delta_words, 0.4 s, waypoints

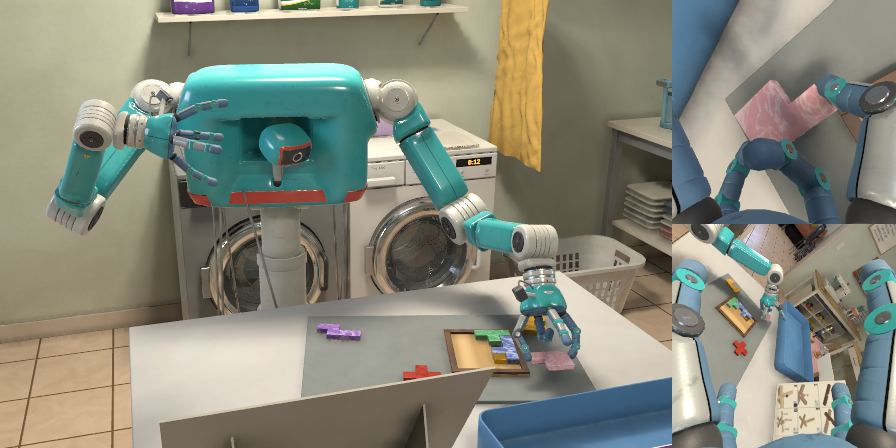R -220 323 1334, 98 19 11, 12 -8 -99, 126, tips 0 -73 123, 72 0 123, 0 72 123, -72 0 123. L 386 704 1229, 5 82 -57, -100 0 -9, 67, tips 0 40 123, 97 0 107, 0 -40 123, 17 0 79. Camera 765, 0 34 94, 100 1 0

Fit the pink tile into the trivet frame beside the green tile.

R right 0 tipaway 0 L left 48 up 16 away 41 tipnear 1 ccw 25 tipright 1 close 15t500494499i500500500m500509498r500500501
